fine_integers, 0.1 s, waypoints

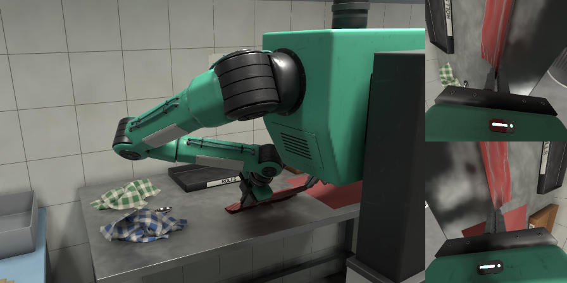R 357 -211 78, 57 0 -82, 82 0 57, 2. L 354 60 79, 58 -1 -82, -82 -1 -58, 7. Base. Camera -508 642 567, 85 -46 -27, -48 -87 -3
35668,-21097,7807,18780,18804,5839,250,35443,6010,7911,-18758,18741,-6099,704,0,0,0

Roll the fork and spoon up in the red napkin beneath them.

35649,-21087,7610,18883,18846,5689,461,35424,6015,7708,-18761,18734,-6083,678,0,0,0
